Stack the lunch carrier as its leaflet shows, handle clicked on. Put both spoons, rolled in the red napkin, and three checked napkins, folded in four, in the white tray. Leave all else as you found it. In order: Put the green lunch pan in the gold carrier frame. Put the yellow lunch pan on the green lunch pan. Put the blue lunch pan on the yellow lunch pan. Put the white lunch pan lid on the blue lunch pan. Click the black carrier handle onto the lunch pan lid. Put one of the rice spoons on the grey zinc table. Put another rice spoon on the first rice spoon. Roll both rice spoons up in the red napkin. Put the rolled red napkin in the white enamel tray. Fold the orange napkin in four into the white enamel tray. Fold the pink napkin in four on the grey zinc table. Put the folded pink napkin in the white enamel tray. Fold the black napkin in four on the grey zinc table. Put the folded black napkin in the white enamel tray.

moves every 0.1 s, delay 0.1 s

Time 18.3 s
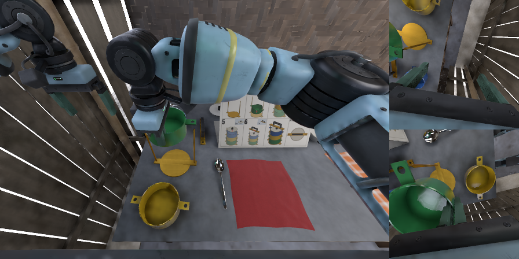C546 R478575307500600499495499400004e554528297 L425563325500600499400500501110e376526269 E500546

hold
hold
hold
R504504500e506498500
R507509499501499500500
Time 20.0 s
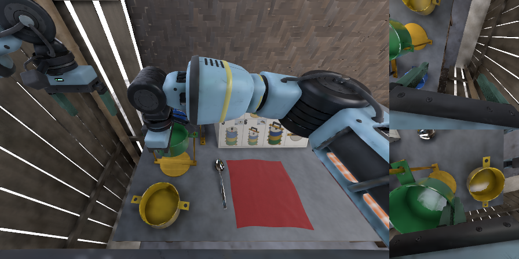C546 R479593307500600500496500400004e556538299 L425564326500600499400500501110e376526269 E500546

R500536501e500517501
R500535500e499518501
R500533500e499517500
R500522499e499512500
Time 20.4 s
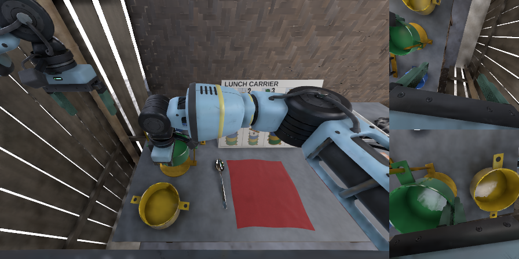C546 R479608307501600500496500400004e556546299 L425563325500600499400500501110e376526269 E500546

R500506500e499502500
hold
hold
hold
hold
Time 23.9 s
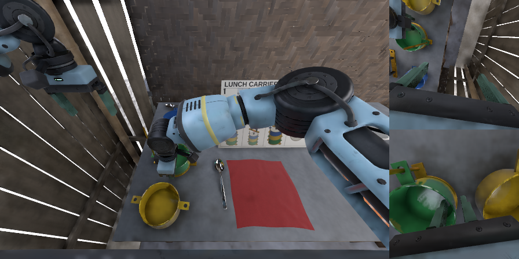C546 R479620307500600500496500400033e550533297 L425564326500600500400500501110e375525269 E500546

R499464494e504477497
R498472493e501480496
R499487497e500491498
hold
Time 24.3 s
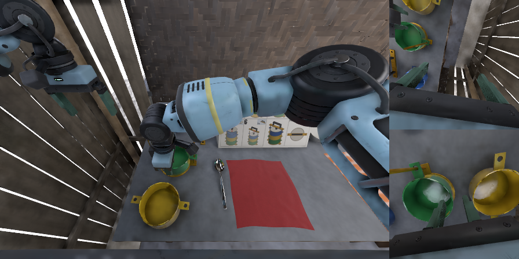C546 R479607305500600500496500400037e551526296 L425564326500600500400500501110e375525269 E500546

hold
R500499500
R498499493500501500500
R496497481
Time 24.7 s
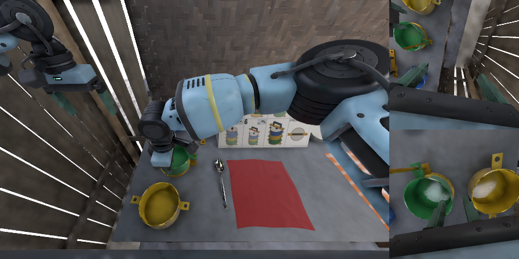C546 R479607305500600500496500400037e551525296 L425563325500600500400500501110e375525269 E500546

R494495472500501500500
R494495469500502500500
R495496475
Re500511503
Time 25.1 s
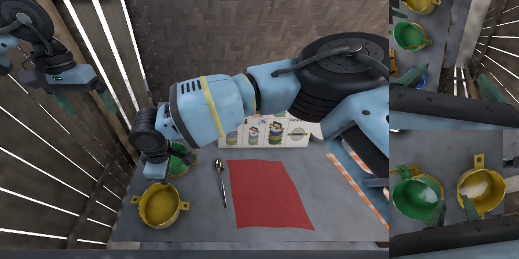C546 R476605293500600500494500400037e549523295 L425563325500600500400500501110e376525269 E500546

R499500497e507527507 Le500500500
Re509534508
Re507532506
Re505530504
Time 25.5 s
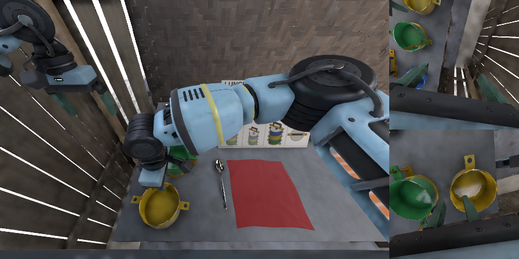C546 R476605292500600500493500400037e551532297 L425564325500600500400500501110e375525269 E500546

R500500497500500500503e501527502
R497499486e496515500
R495499474500501500500
R494500468500502500500
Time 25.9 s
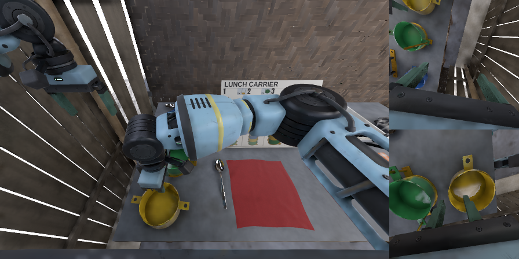C546 R475605289500600500493500400040e552542298 L425564326500600500400500501110e375525269 E500546

R494502467500502500500
R495505467500502500500
R495506467
R495506467500502500500
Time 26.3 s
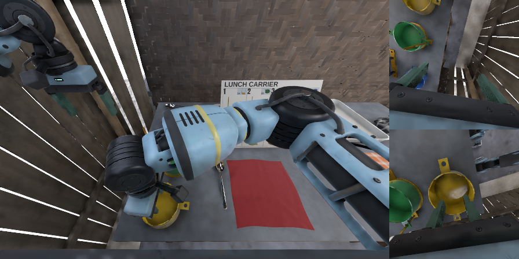C546 R473606274500600500490500400040e545544297 L425564326500600500400500501110e375525269 E500546

R496505472
R498503484
hold
hold
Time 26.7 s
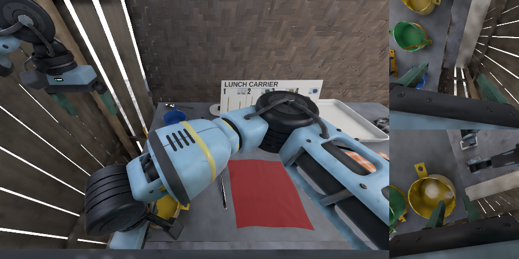C546 R471607264500600500489500401040e541545296 L425564326500600500400500501110e376525269 E500546

R500511501499500500494
R500522500500500500489e499509500
R500527500e497511499
R500525500500500500496e498511499 L500500500
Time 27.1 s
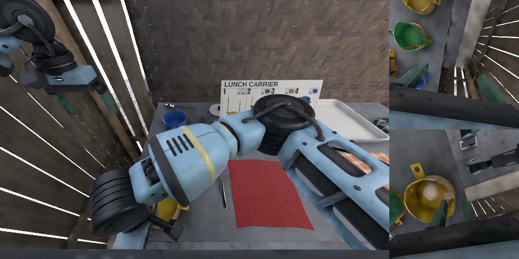C546 R471613264500600500489500401029e541548296 L425564325500600500400500501110e375525269 E500546

R500523500
R500520500
R500512500
R500504500
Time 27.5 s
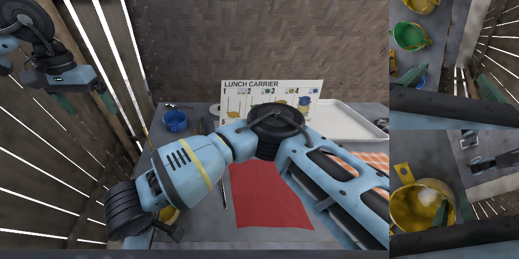C546 R471623264500600500488500401025e540552296 L425564325500600500400500501110e375525269 E500546

hold
R500499500500500500474
hold
R500500500
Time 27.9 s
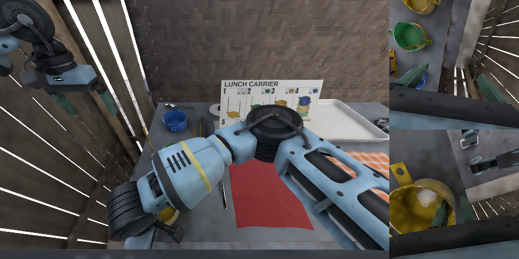C546 R471623264500600500488500401013e540552296 L425564325500600500400500501110e375525269 E500546

hold
hold
hold
R500483502
R501466505
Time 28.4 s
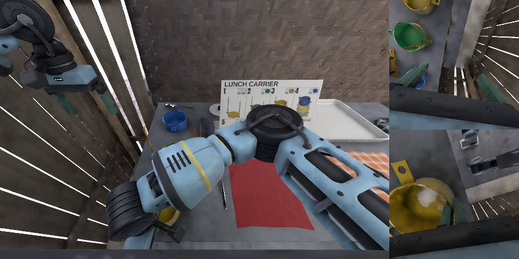C546 R471622264500600500488500401004e541551296 L425564325500600500400500501110e375525269 E500546

R502458508
R502460511500499500500
R503462515500498500500
R504465517e509478501
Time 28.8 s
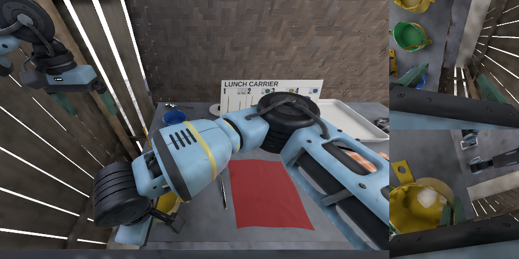C546 R472605268500600499489499401004e545542297 L425564325500600500400500501110e375525269 E500546

R504468519501498499500
R504471520
R505474520500499500500
R505476521500499500500
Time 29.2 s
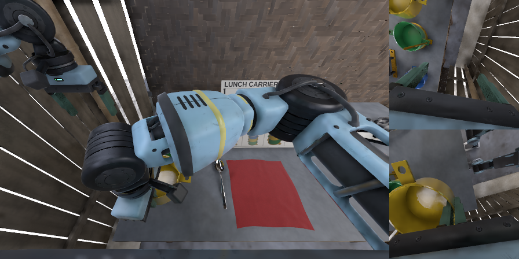C546 R474592276500600500492500400004e549536298 L425564326500600500400500501110e376525269 E500546

R505477523501498500500
R505477523
R505478525500499500500
R505479526500499500500
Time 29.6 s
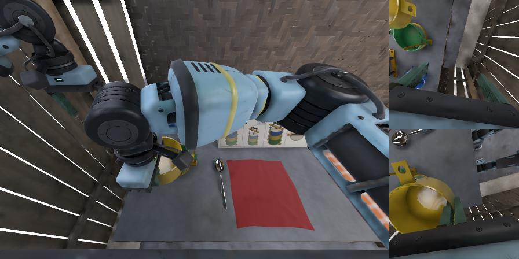C546 R476582286500600500494500400004e553532298 L425564326500600500400500501110e375525269 E500546

R505482529501498500500
R504485532e504491499
R504491532
R503497529
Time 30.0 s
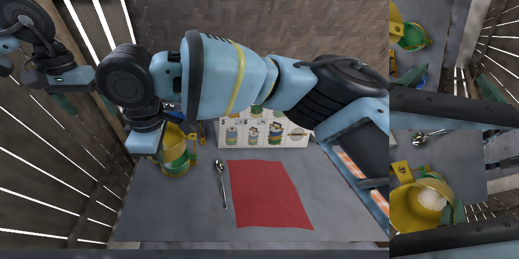C546 R478576297500600500496500400004e555529297 L425564326500600500400500501110e375525269 E500546

R502504521
R501507514
R501505507
hold
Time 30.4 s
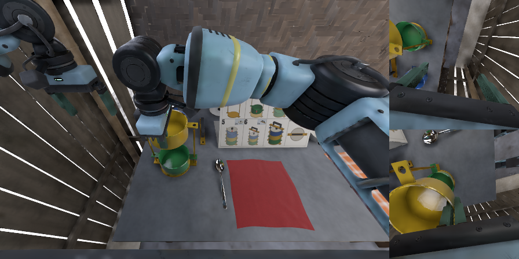C546 R479577307500600500496500400004e556530298 L425564325500600500400500501110e375525269 E500546

R500500500
hold
R500501500
R500506500
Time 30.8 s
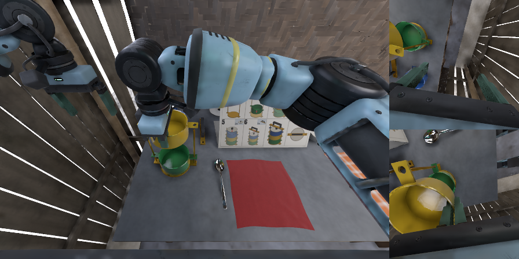C546 R479577307500600500496500400004e556531298 L425564326500600500400500501110e375525269 E500546

R500511500500499500500
R500513500
R500511500
R500510500
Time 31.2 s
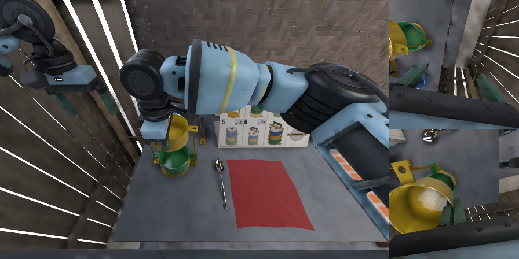C546 R479582307500600500497500400004e556534298 L425564325500600500400500501110e375525269 E500546

R500511499
R500518500
R500525500e502509501
R500528500
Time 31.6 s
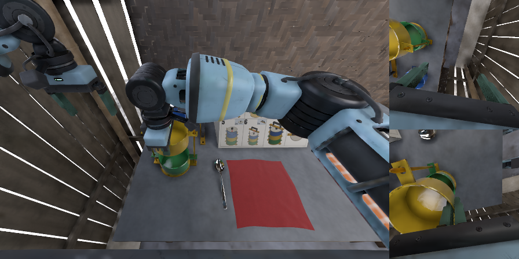C546 R479590307500600500497500400004e556537299 L425564325500600500400500501110e375525269 E500546

R500528500
R500528500
R500527500
R500520500
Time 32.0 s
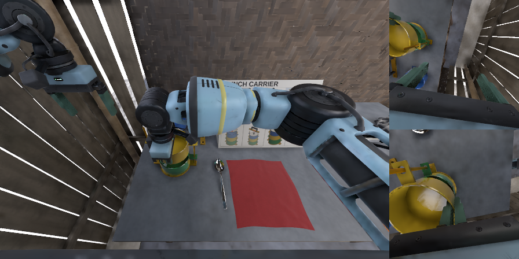C546 R479602307500600500497500400004e556544299 L425564325500600500400500501110e375525269 E500546

R500513500
R500509500
R500508500
hold
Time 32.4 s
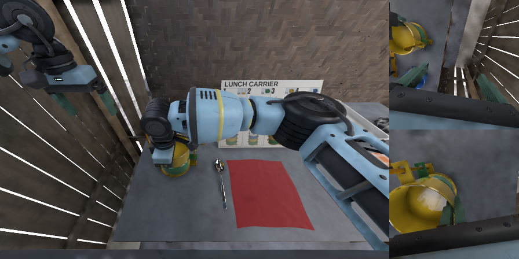C546 R479607307500600500497500400004e556547299 L425564325500600500400500501110e375525269 E500546

hold
hold
R500500500
R500502500500500500525
hold
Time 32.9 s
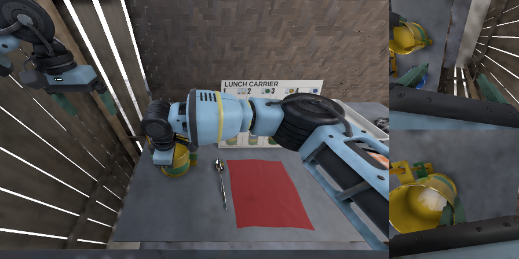C546 R479608307500600500497500400009e556547299 L425564325500600500400500501110e375525269 E500546

hold
hold
hold
hold
R500486500500500500503
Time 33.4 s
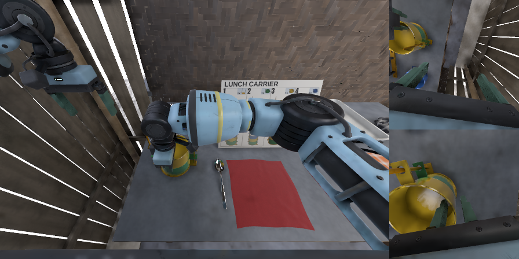C546 R479608307500600500497500400029e556547299 L425564325500600500400500501110e375525269 E500546

R501472500500500500506
R502467497e503479500
R504470491500500500507
R507472484500502500500
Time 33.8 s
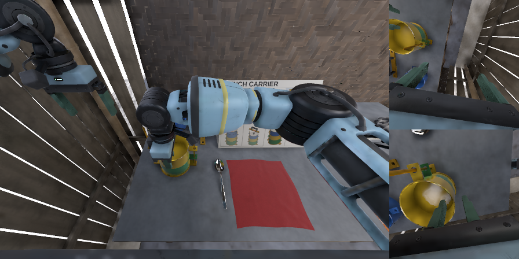C546 R480596305500600500497500400042e557540299 L425564326500600500400500501110e375525269 E500546

R512476479500503500507
R517479475500504500500
R520483475500505499500
R524487480499508500500
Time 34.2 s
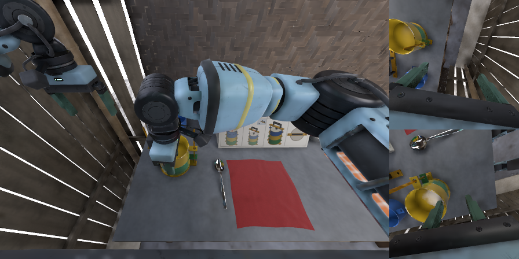C546 R487586296500600501491501400049e564535299 L425564326500600500400500501110e375525269 E500546

R527491487499512500504e528492498
R531493493499514500500
R532495496500514499500
R532495497500514499500
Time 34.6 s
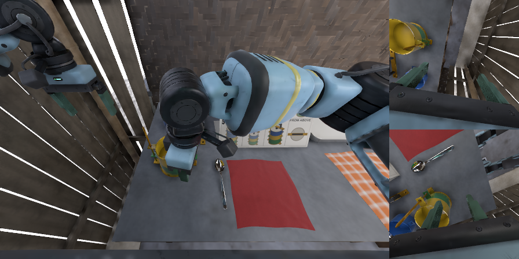C546 R498583292500600500475500403053e573532298 L425563325500600500400500501110e375525269 E500546

R532495498500514500504
R533495498500514500500
R533496498499514500500
R533496498499514500500e531497488
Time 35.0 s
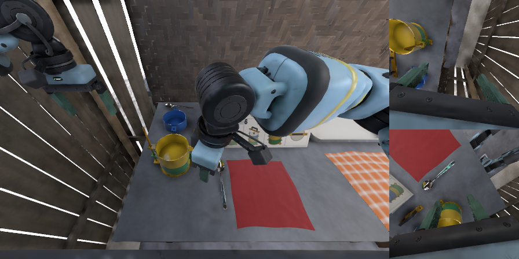C546 R513581291500600500452500412057e591532293 L425563325500600500400500501110e375525269 E500546

R533496499500514500500e532497486
R534496501500514499500e534496484
R536497504500515499503
R537498506500516500500
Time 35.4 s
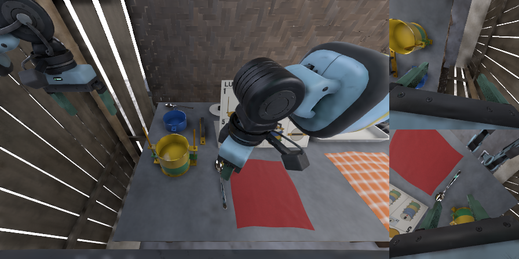C546 R526580291500600500437500422057e601531289 L425564326501600500400501501110e375526269 E500546

R536498506500516500500
R536497507500517500500
R537498507500517500500
R537498507500516500500
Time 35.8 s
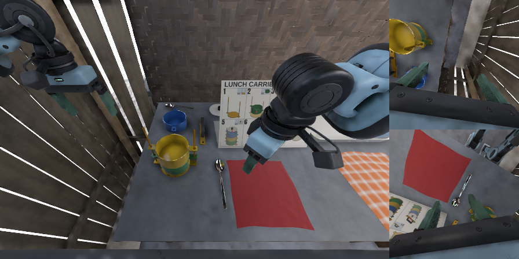C546 R544579294500600500418500443060e619533277 L425564326500600500400500501110e375525269 E500546

R537498507500516500500
R537497507500516499500
R535497506500515499500
R522498504500510500500e512500485
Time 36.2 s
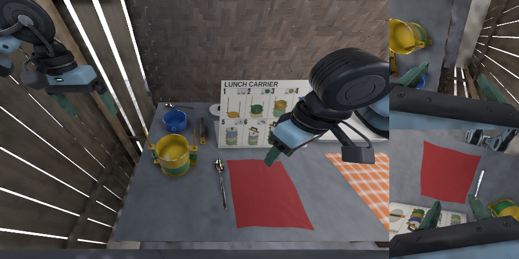C546 R560577297500600500407500464060e630535266 L425564326500600500400500501110e375525269 E500546

Re504498495
hold
hold
hold
